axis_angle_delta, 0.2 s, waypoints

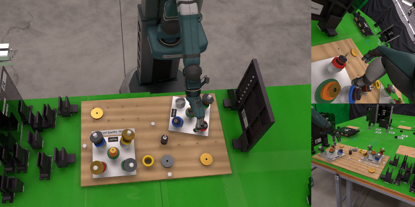R 590 -28 125, 12 -13 -98, 99 10 11, 70, tips 15 4 124, 21 89 125, 4 89 125. Base. Camera 1157 -405 1448, -46 15 -88, 22 97 6

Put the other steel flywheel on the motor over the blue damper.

position: 3.0 -3.6 -0.7; rotation: 0.46 -0.07 -0.88 9.6; gripper: 7.1; thumb: 0.0 0.0 -0.1; index: 0.0 0.1 0.0; middle: 0.0 0.0 0.0
base: 0.0 0.0 0.0
